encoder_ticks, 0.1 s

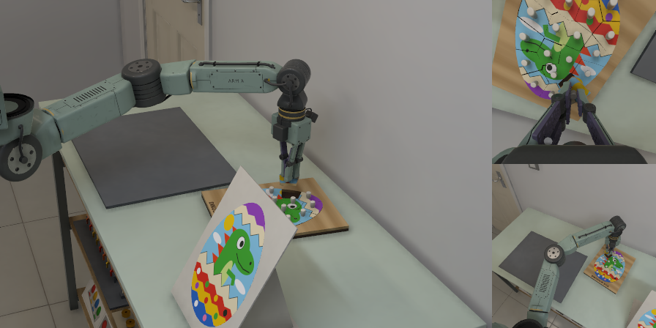R joints -24 100 88 63 -98 -97 120, 861 -89 898, 0 0 -100, -36 93 0, 9. Torso joints 611. Base. Camera 126 -1505 1766, 35 81 -47, 92 -39 2
1777,3191,3045,2759,930,944,3410,9,611,0,0,2048

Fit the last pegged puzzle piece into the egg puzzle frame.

1788,3182,3048,2749,939,953,3423,0,611,0,0,2048
